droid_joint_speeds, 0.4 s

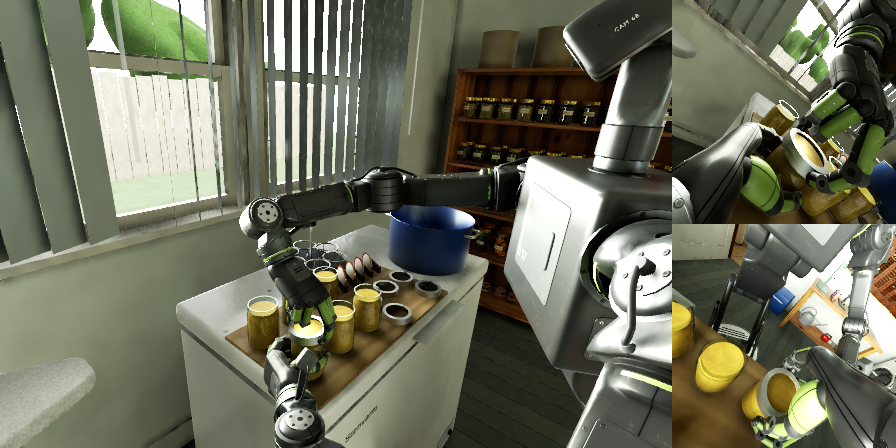R joints 83 6 -88 56 119 -96 -103, 460 12 114, 0 0 -100, -90 43 0, 65, tips 14 7 125, 24 86 125, 7 87 125, -10 43 56, -22 42 51. L joints 29 37 -53 90 130 -27 -6, 463 11 65, -25 -95 -20, -97 25 -1, 60, tips 15 -7 124, 21 -82 125, 4 -83 125, -13 -83 121, -28 -80 110. Torso joints 459. Base. Camera 309 562 527, 18 -92 -34, -98 -20 4

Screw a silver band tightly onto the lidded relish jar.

[-0.09, 0.65, 0.07, 0.99, -0.29, 1.14, 1.74, 0.48, 0.000, 0.000, 0.000, 0.000, 0.000, 0.000, 0.000, 0.000, 0.000, 0.000, 0.000, 0.000, 0.000, 0.000, 0.000, 0.00, 0.00, 0.00, 0.00, 0.00, 0.00, 0.00, 0.52, 0.000, 0.000, 0.000, 0.000, 0.000, 0.000, 0.000, 0.000, 0.000, 0.000, 0.000, 0.000, 0.000, 0.000, 0.000, 0.000, 0.000, 0.000, 0.000]
